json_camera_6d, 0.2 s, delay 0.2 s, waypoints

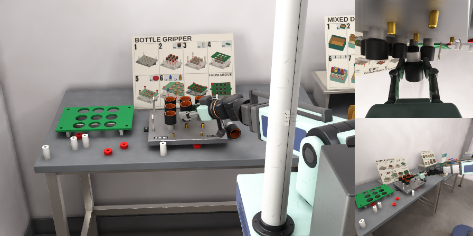R 38 -24 1749, -67 5 74, -63 50 -60, 43. Camera 923, -3 -88 -48
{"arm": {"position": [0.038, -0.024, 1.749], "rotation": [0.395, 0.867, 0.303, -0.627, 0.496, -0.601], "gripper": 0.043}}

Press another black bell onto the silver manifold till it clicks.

{"arm": {"position": [0.036, -0.009, 1.760], "rotation": [0.272, 0.932, 0.238, -0.691, 0.362, -0.626], "gripper": 0.032}}
